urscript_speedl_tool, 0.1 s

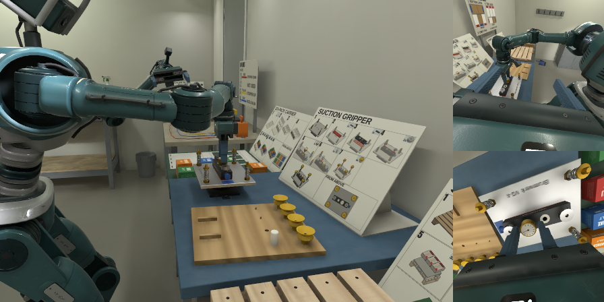R -9 267 926, 0 100 0, -14 0 99, 39. L -200 36 1119, 30 22 -93, -95 14 -28, 110. Base. Camera 386, 0 26 97, 100 -1 0

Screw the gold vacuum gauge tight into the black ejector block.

speedl(in_tool([0.000, 0.000, 0.000, 0.01, 0.00, -2.25]), a=5) # right
rq_move(164) # right
speedl(in_tool([0.000, 0.000, 0.000, 0.00, 0.00, 0.00]), a=5) # left
rq_move(0) # left
set_base([0.000, 0.000, 0.00])
